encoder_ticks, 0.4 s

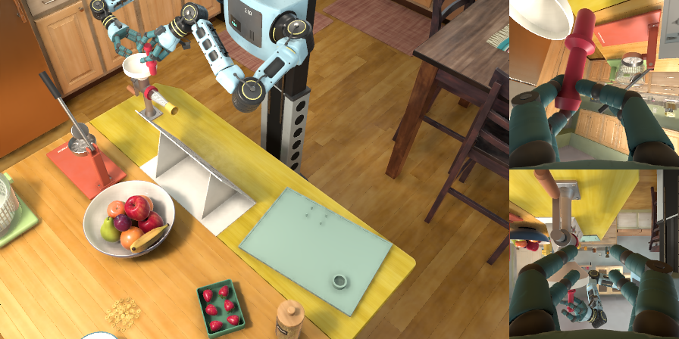R joints 33 73 -42 76 -40 94 -15, 411 -341 194, -12 88 -45, -99 -14 0, 38, tips 19 -27 131, 19 27 131, -19 27 131, -19 -28 131. L joints 74 19 -58 118 43 -92 -24, 490 -51 381, 68 -39 -62, 35 92 -19, 10, tips 20 -12 117, 19 -39 133, -19 -28 131, -19 28 131. Torso joints 854. Base. Camera 1016 1174 1360, -40 -49 -77, -78 62 1
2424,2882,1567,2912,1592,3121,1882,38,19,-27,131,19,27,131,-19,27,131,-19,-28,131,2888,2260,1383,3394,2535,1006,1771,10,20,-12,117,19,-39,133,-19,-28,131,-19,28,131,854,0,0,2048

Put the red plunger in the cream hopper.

2423,2883,1567,2915,1592,3119,1883,38,19,-27,131,19,27,131,-19,27,131,-19,-28,131,2897,2114,1326,3232,2516,1141,1693,0,19,-27,102,19,0,124,-19,-28,131,-19,28,131,854,0,0,2048
